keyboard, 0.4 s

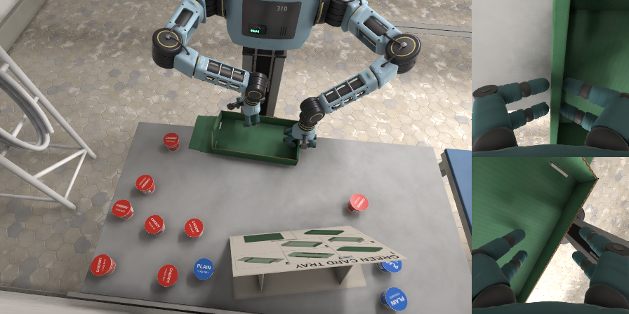R 46 880 690, -11 97 21, -31 -24 92, 72, tips 19 -40 125, 19 48 131, -19 40 125, -19 -43 128. L 258 935 585, -1 100 1, -99 -1 16, 13, tips 19 20 107, 19 -9 107, -19 -9 107, -19 20 106. Base. Camera 1799, 0 87 49, 100 -1 0

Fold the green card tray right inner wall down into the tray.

R> a61 r6 w15 k5 q13 l7 x24 thumb -1 10 -7 index 0 -8 -7 middle 0 -9 -7 ring 0 9 -10 L> a3 r34 q8 z50 thumb 0 18 19 index 0 -31 24 middle 0 -31 24 ring 0 21 23
